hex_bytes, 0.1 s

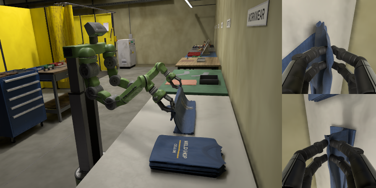R 174 481 1292, 69 71 -18, -68 71 19, 0, tips 19 -8 147, 18 8 148, -18 7 148, -18 -8 148. L 327 483 1860, 69 70 -18, 68 -71 -18, 1, tips 19 9 145, 18 -8 144, -18 -10 145, -18 9 145. Base. Camera 1448, -1 28 96, 100 5 0

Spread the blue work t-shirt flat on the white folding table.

8038627FB800800800FFF8008008008008008008008008008008008008037A97FF800800800FFF800800800800800800800800800800800800800800800
